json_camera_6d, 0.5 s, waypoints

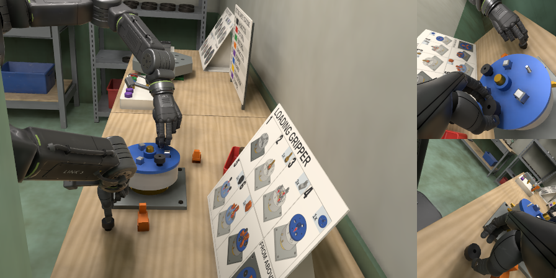R -218 155 891, -7 90 43, -24 -44 87, 34, tips 13 16 104, 20 63 105, 5 63 105, -9 34 56, -18 33 50. L -121 2 1066, -7 89 45, -36 -44 82, 21, tips 13 -23 104, 19 -57 105, 5 -55 105, -9 -36 47, -18 -35 43. Base. Camera 1447, 7 -90 -43
{"right": {"position": [-0.218, 0.155, 0.891], "rotation": [-0.968, 0.047, -0.246, -0.242, -0.437, 0.867], "gripper": 0.034, "thumb": [0.013, 0.016, 0.104], "index": [0.020, 0.063, 0.105], "middle": [0.005, 0.063, 0.105], "ring": [-0.009, 0.034, 0.056], "little": [-0.018, 0.033, 0.050]}, "left": {"position": [-0.121, 0.002, 1.066], "rotation": [-0.929, 0.104, -0.356, -0.364, -0.438, 0.822], "gripper": 0.021, "thumb": [0.013, -0.023, 0.104], "index": [0.019, -0.057, 0.105], "middle": [0.005, -0.055, 0.105], "ring": [-0.009, -0.036, 0.047], "little": [-0.018, -0.035, 0.043]}, "base": [0.000, 0.000, 0.000]}

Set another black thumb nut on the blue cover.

{"right": {"position": [-0.217, 0.155, 0.891], "rotation": [-0.968, 0.047, -0.247, -0.242, -0.437, 0.866], "gripper": 0.034, "thumb": [0.013, 0.016, 0.104], "index": [0.020, 0.062, 0.105], "middle": [0.005, 0.063, 0.105], "ring": [-0.009, 0.034, 0.055], "little": [-0.018, 0.033, 0.049]}, "left": {"position": [-0.123, 0.002, 1.065], "rotation": [-0.922, 0.107, -0.372, -0.377, -0.465, 0.801], "gripper": 0.023, "thumb": [0.012, -0.022, 0.104], "index": [0.019, -0.057, 0.105], "middle": [0.005, -0.056, 0.105], "ring": [-0.009, -0.036, 0.047], "little": [-0.018, -0.035, 0.043]}, "base": [0.000, 0.000, 0.000]}
